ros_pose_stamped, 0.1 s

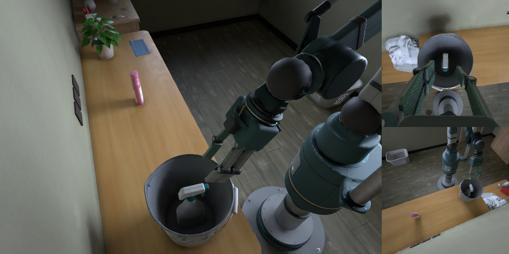R 429 414 1146, 35 26 -90, 60 -80 0, 65. Camera 346 758 1714, 27 -59 -76, -91 -41 0
pose: {position: {x: 0.4291, y: 0.4135, z: 1.1456}, orientation: {x: -0.925, y: -0.309, z: -0.211, w: 0.070}}
gripper: {position: 0.0652}

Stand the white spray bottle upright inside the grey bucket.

finished: true
